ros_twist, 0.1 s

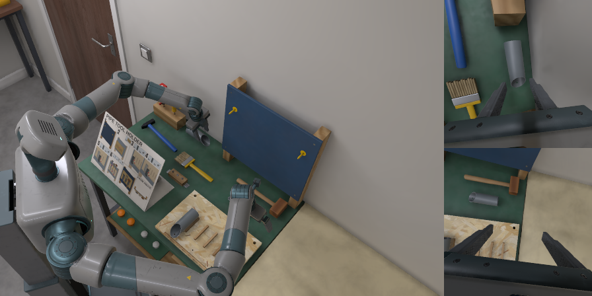R 729 -164 1071, 34 4 -94, 48 -87 14, 128. L 705 470 904, 21 13 -97, 83 50 25, 60. Base. Camera 287 -787 2423, 25 58 -78, 94 -33 6

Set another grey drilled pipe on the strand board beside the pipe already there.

right_twist: {linear: {x: 0.000, y: 0.000, z: 0.000}, angular: {x: 0.00, y: 0.00, z: 0.00}}
right_gripper: {position: 0.128}
left_twist: {linear: {x: 0.029, y: 0.003, z: -0.115}, angular: {x: 0.00, y: 0.00, z: 0.00}}
left_gripper: {position: 0.060}
cmd_vel: {linear: {x: 0.000, y: 0.000}, angular: {z: 0.00}}
